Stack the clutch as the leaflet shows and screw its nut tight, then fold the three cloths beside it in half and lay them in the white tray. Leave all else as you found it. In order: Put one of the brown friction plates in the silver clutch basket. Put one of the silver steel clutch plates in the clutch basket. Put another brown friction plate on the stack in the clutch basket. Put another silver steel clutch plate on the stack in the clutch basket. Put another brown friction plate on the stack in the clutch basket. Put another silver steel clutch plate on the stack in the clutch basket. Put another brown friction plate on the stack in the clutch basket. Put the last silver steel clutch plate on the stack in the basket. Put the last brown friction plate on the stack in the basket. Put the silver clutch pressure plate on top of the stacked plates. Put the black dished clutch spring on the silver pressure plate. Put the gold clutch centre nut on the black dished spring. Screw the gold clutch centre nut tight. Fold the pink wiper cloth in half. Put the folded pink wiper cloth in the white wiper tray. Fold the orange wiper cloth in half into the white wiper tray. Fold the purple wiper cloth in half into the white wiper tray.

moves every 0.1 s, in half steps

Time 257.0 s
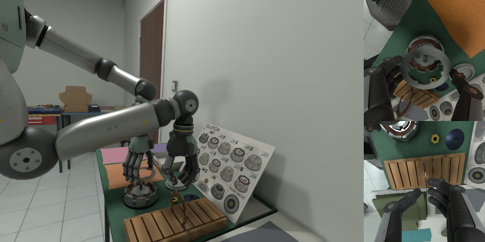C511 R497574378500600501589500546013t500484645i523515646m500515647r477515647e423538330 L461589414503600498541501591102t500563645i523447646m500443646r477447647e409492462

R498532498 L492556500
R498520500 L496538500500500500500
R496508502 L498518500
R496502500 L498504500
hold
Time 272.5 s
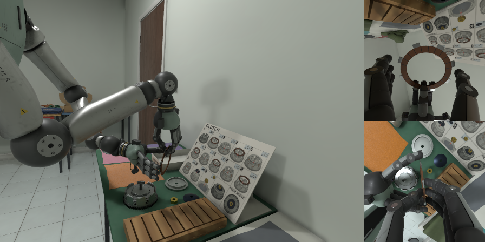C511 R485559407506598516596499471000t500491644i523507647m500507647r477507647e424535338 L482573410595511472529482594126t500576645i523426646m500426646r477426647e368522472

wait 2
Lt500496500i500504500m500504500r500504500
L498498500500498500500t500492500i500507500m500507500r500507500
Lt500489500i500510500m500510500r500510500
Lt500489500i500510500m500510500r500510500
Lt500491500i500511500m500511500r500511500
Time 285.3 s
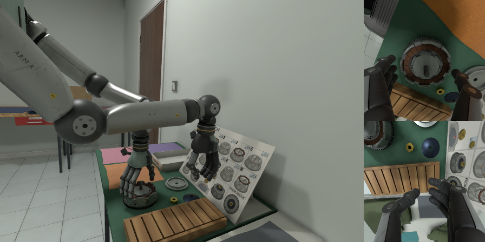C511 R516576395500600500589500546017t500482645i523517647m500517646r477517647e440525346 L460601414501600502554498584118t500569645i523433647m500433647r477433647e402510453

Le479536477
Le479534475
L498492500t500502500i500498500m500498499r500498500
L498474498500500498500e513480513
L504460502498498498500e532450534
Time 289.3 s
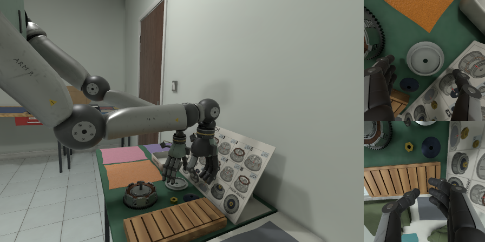C511 R516579395500600500589500546017t500482645i523517647m500517646r477517647e440528346 L495601443500600501553499585122t500571645i523431647m500431646r477431647e410513430

R498532498e506532504 Le490550498
R498532498e506534504 Le494548500
R498534498e504534504 Le496544502
R498532500e504532504 Le498538502
R496530500e504530504 L496498500e502532502
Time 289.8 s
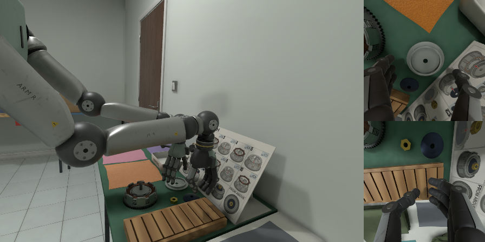C511 R516589394500600500589500546017t500482645i523517647m500517646r477517647e440539346 L495601443501600501553499585122t500571645i523431647m500431646r477431647e406528430

R496526500e504524504 Le504526500
R498520500e504518504 Le506516502
R498512500e504510504 L498498498
hold
hold
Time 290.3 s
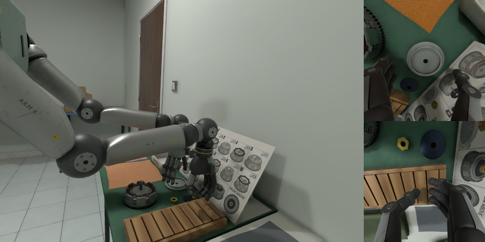C511 R516594395500600500589500546017t500482645i523517647m500517646r477517647e440544346 L495601443500600501553499585122t500571645i523431647m500431646r477431647e405534430

R498498498
hold
hold
L496504500t500497500i500502500m500502500r500502500
L496510502t500494500i500505500m500505500r500505500
L496516504i500505500m500505500r500505500
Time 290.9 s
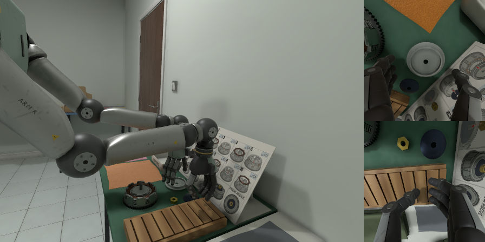C511 R516594394500600500589500546017t500482645i523517647m500517646r477517647e440544345 L495603443500600501553499585118t500568645i523433647m500433647r477433647e405534430

L496520502498500500500t500496500i500505500m500505500r500505500
L496522502t500497500i500504500m500504500r500504500
L498522500
L496520500t500500501i500501500m500501500r500501500
L496518500t500496501i500503500m500503500r500503500
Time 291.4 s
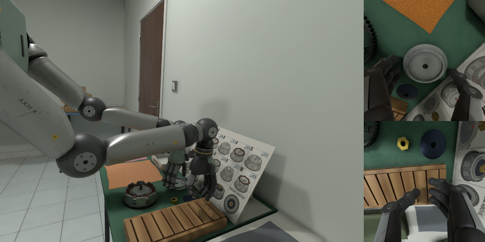C511 R516594394500600500589500546017t500482645i523517647m500517646r477517647e440544345 L495609444500600500553500585108t500564645i523439647m500439647r477439647e407532430

L496514500t500499500i500501500m500501500r500501500
L496508500t500497500i500502500m500502500r500502500
L496504500t500500499i500499500m500499500r500499500
hold
Lt500501500
hold
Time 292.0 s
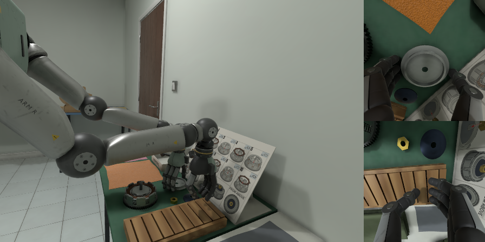C511 R516594394500600500589500546017t500482645i523517647m500517646r477517647e440544345 L495612444500600500553500585106t500563645i523439647m500439647r477439647e408531431

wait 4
L494496500
hold
hold
hold
Lt500496500i500503500m500504500r500503500
L498496498t500492500i500507500m500507500r500507500
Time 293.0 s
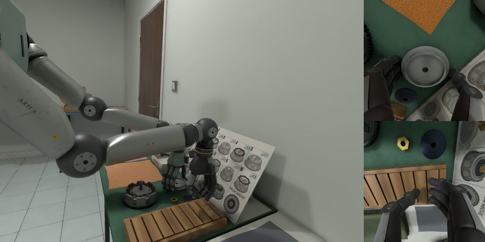C511 R516594394500600500589500546017t500482645i523517647m500517646r477517647e440544346 L495611444500600500553500585105t500563645i523440647m500440647r477440647e407531431

Lt500489500i500510500m500510500r500510500
L496496500t500501500i500511500m500511500r500511500
Li500512500m500499500r500512500
Li500512500m500497500r500512500
Lt500499500i500501500m500502500r500500501
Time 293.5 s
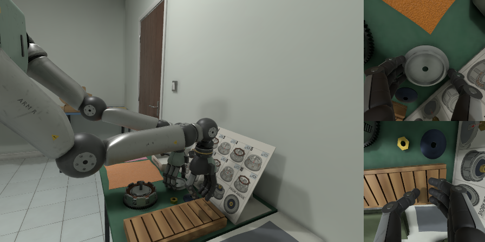C511 R516594394500600500589500546017t500482645i523517647m500517646r477517647e440544345 L495611444500600500553500585097t500561645i523454647m500446647r477454647e407531431

Lt500491500i500501500m500508500r500501500
L496500500t500485500i500504500m500512500r500504500
Lt500482500i500507500m500512500r500507499
Li500508500r500508500
Lt500486500i500509500m500512500r500509500
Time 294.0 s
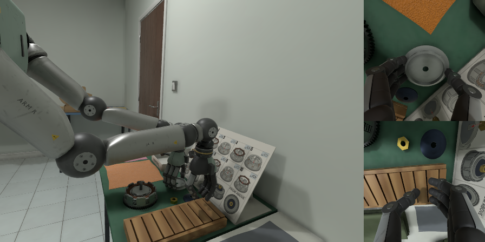C511 R516594394500600500589500546017t500482645i523517647m500517646r477517647e440544346 L495611444500600499553501585084t500553645i523456647m500451646r477456647e407531431

Lt500485500
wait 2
Lt500493500i500504500m500506500r500505500
L496498500t500501500i500501500m500500499r500500499
Li500499500m500499500r500499500
L496496500t500501500
Lt500501500i500498500m500498500r500498500
Lt500501500i500498500
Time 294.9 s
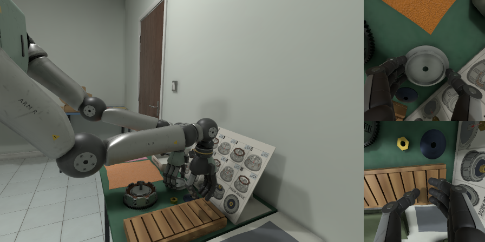C511 R516594395500600500589500546017t500482645i523517647m500517646r477517647e440544346 L495611444500600500553500585087t500555645i523455647m500450646r477454647e407532431

Lt500501500m500499500
Lm500501500
Lt500494500i500502500m500503500r500502500
Lt500490500i500505500m500506500r500505500
Lt500492500m500509500
Lt500498500i500505500m500501500r500501500
Lt500494500i500502500m500503500r500502500
Lt500488500i500504500m500505500r500504500
Lt500483500i500507500m500508501r500507500
Lt500483500
Lt500483500i500508500m500510501r500509500
Lm500510500
Li500509499
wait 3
Lt500492500i500504500m500505500r500505500
L498496500t500499500i500500501m500499500r500499500
L498494500t500501500i500499500
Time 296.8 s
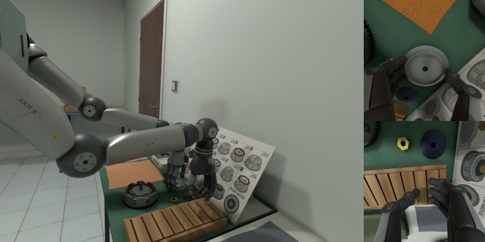C511 R516594394500600500589500546017t500482645i523517647m500517646r477517647e440544345 L495611444500600500553500585084t500552645i523455647m500450647r477454647e407531431

Lt500501500i500499500m500499500r500499500
L496494500t500501500m500499500r500499500
Lt500501500i500499500
hold
Lt500499500i500497500m500501500r500498500
Lt500496500i500501500r500501500
Lt500492500i500504500m500505500r500504500
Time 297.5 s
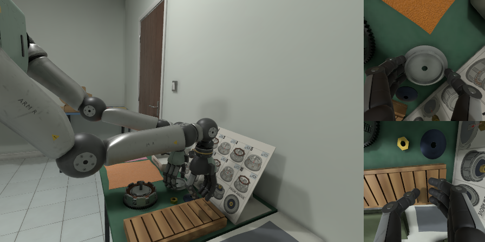C511 R516594394500600500589500546017t500482645i523517647m500517646r477517647e440544345 L495610444500600500553500585085t500552645i523453647m500450647r477453647e407532431

Lt500489500i500507500m500508500r500508500
Lt500499500i500504500m500499500r500504500
Lt500498500i500500499m500501500r500500499
Lt500492500i500502499m500503500r500502499
Lt500486500i500505500m500507500r500505500
Lt500485500i500506500m500508500r500506500
Lt500484499i500508500m500509500r500508500
Lt500489500i500506500m500508500r500506500
Lt500494500i500503500m500505500r500503500
hold
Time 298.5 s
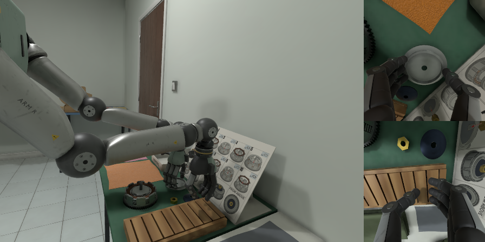C511 R516594394500600500589500546017t500482645i523517647m500517646r477517647e440544346 L495610444501600500553500585079t500548645i523457647m500451647r477457647e407532431

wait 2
Lt500506500i500501500m500501500r500501500
Lt500508499i500501500m500501500r500501500
Lt500509499i500501500m500501500r500501500
L496500500t500507499i500500501r500499500
Lt500500501i500500501r500499500
Lt500496501i500501500r500501500
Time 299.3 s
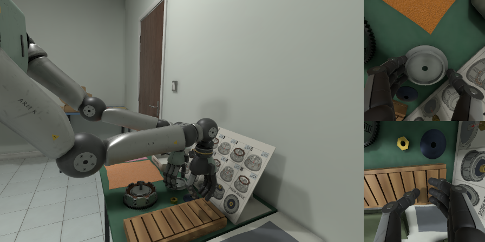C511 R516594394500600500589500546017t500482645i523517647m500517646r477517647e440544346 L495610444500600500553500585088t500557645i523456647m500451647r477456647e407532431

Li500501499m500501500r500501500
Lt500496500m500501500
Lm500501500
Lm500500501
Lt500498500m500501500
Lt500497500m500501500
Lt500496500m500501500
L496498500
Lt500496500
L496500500
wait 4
Lt500493500i500503500m500502500r500502500
L496500498t500488500i500505500m500505500r500505500
Lt500483500i500508500m500507500r500508500
hold
Lm500508500
Lt500484499
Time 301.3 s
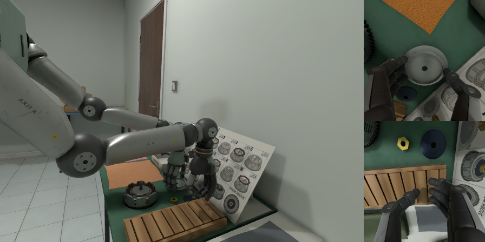C511 R516594395500600500589500546017t500482645i523517647m500517646r477517647e440544346 L495610444500600500553500585080t500550645i523457647m500451647r477457647e407531431

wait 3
L496498498
L496494498
L496490498
L496486500
L494486502t500488499i500508499m500508500r500508499
L496482502t500487499i500509499m500508500r500509499
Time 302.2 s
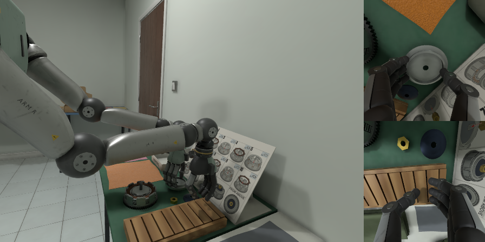C511 R516594394500600500589500546017t500482645i523517647m500517646r477517647e440544345 L495608444500600500553500585070t500543645i523460647m500454647r477460647e406533431

Lm500508499
L498492498t500486498
Lt500485498
hold
hold
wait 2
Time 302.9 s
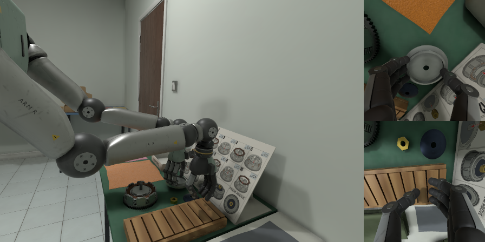C511 R516594394500600500589500546017t500482645i523517647m500517646r477517647e440544345 L495607444500600500553500585069t500543645i523461646m500456646r477461647e406533430

hold
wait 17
L494484498502500498500
L490470494506500496500
L483458489508500494500
L477454481508500494500
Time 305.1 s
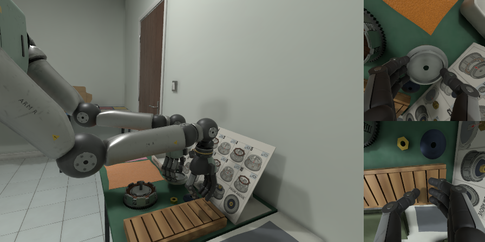C511 R516594395500600500589500546017t500482645i523517647m500517646r477517647e440544346 L493600442504600504553495585069t500543645i523461646m500456646r477461647e401538430

L471458475
L467462472502500498500
L464470470
L462476468
L460480466
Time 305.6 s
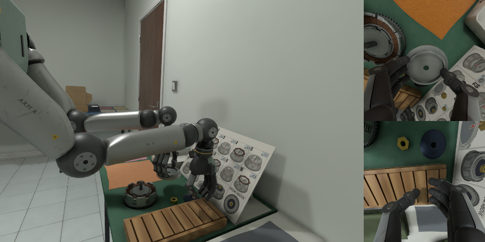C511 R516594394500600500589500546017t500482645i523517647m500517646r477517647e440544346 L484592434506600506553492585069t500543645i523461646m500456646r477461647e392546427

L460484466
L458490464
L456494464
L456496464
L456496466e472516499
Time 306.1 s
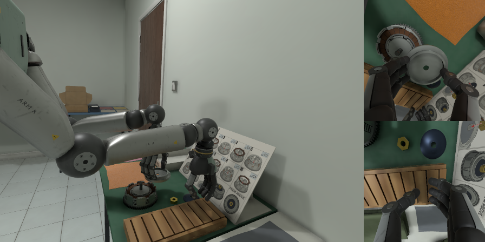C511 R516594394500600500589500546017t500482645i523517647m500517646r477517647e440544346 L473590424505600506553492584069t500543645i523461646m500456646r477461647e382552424

L456498466
L456498466
L456498466
L456500468
L467498476
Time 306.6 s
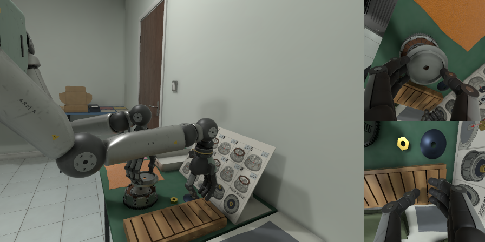C511 R516594394500600500589500546017t500482645i523517647m500517646r477517647e440544346 L461590415505600506553492584069t500543645i523461646m500456646r477461647e373556424

L477498485
L488498493
hold
hold
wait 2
L500498500
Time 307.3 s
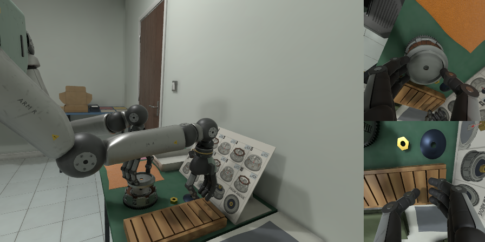C511 R516594394500600500589500546017t500482645i523517647m500517646r477517647e440544346 L459590413505600506553492584069t500543645i523461646m500456646r477461647e371557424

hold
hold
L498498500
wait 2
L496500500
L494502500
L494504502
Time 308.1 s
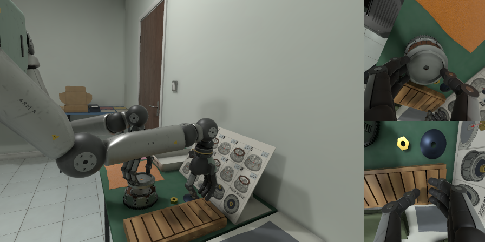C511 R516594394500600500589500546017t500482645i523517647m500517646r477517647e440544346 L459590413505600506553493584069t500543645i523461646m500456646r477461647e371557424

L496504502
L496504500
L496504500
L498502500
L498502500
